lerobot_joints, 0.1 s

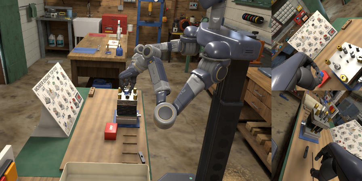R joints 84 77 -97 101 106 -61 -54, 409 -277 126, 1 1 -100, 43 90 2, 14, tips 15 27 124, 16 67 126, 6 44 74, -10 40 66, -22 39 59. L joints 30 60 -58 118 40 -105 42, 449 85 242, 0 0 -100, -97 26 0, 6, tips 15 -32 124, 16 -62 125, 6 -44 64, -10 -41 57, -22 -41 52. Torso joints 643. Base. Camera 456 1158 722, -4 -91 -41, -100 2 6
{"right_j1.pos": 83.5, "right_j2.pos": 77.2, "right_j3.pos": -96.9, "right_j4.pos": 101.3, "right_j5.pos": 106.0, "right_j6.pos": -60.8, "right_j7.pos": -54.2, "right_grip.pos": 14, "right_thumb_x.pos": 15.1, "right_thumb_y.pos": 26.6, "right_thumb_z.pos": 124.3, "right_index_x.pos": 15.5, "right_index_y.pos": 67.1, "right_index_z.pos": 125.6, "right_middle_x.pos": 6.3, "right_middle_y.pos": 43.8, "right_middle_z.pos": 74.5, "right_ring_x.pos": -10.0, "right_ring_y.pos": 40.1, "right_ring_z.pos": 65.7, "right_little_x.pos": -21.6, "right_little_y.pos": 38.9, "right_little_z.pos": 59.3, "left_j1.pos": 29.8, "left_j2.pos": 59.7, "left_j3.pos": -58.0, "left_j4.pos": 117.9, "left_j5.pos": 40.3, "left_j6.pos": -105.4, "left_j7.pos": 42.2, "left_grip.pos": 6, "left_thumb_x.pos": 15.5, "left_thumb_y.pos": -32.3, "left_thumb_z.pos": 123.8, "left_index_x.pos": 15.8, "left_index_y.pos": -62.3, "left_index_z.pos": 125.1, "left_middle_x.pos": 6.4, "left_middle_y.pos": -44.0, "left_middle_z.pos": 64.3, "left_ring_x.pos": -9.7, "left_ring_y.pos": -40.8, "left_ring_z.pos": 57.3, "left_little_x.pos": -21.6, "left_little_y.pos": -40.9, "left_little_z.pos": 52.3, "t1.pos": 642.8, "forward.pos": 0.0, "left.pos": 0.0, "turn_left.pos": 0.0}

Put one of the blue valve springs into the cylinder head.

{"right_j1.pos": 81.9, "right_j2.pos": 75.1, "right_j3.pos": -96.1, "right_j4.pos": 87.4, "right_j5.pos": 112.0, "right_j6.pos": -73.4, "right_j7.pos": -78.7, "right_grip.pos": 18, "right_thumb_x.pos": 15.1, "right_thumb_y.pos": 23.6, "right_thumb_z.pos": 124.3, "right_index_x.pos": 15.4, "right_index_y.pos": 68.7, "right_index_z.pos": 125.6, "right_middle_x.pos": 6.2, "right_middle_y.pos": 43.7, "right_middle_z.pos": 74.6, "right_ring_x.pos": -10.0, "right_ring_y.pos": 40.1, "right_ring_z.pos": 65.9, "right_little_x.pos": -21.4, "right_little_y.pos": 39.0, "right_little_z.pos": 59.6, "left_j1.pos": 22.8, "left_j2.pos": 73.2, "left_j3.pos": -61.4, "left_j4.pos": 112.2, "left_j5.pos": 48.2, "left_j6.pos": -103.8, "left_j7.pos": 53.9, "left_grip.pos": 0, "left_thumb_x.pos": 16.3, "left_thumb_y.pos": -41.8, "left_thumb_z.pos": 121.2, "left_index_x.pos": 17.3, "left_index_y.pos": -51.7, "left_index_z.pos": 122.0, "left_middle_x.pos": 6.4, "left_middle_y.pos": -45.0, "left_middle_z.pos": 62.3, "left_ring_x.pos": -9.8, "left_ring_y.pos": -40.9, "left_ring_z.pos": 57.0, "left_little_x.pos": -21.4, "left_little_y.pos": -41.3, "left_little_z.pos": 51.2, "t1.pos": 642.0, "forward.pos": 0.0, "left.pos": -0.1, "turn_left.pos": 0.0}
